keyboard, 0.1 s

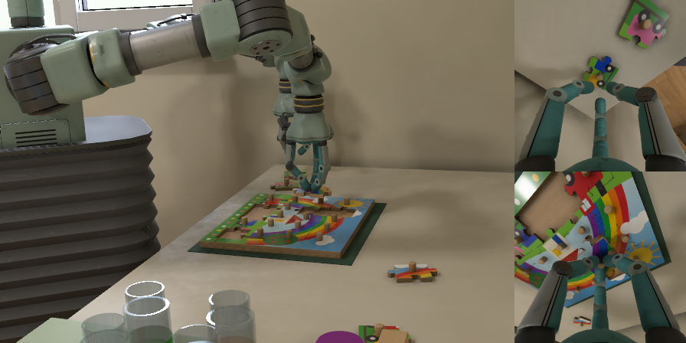R 94 367 1345, 0 100 0, 100 0 9, 7, tips 0 -10 146, 11 7 146, -10 6 146. L 73 372 1694, 0 100 -1, -58 -1 -82, 22, tips 0 18 146, 16 -10 146, -17 -9 146. Base. Camera 439, -1 24 97, 100 5 0

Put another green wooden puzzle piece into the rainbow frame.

R> x7 L> d1 x1 B 0 0 -0.1
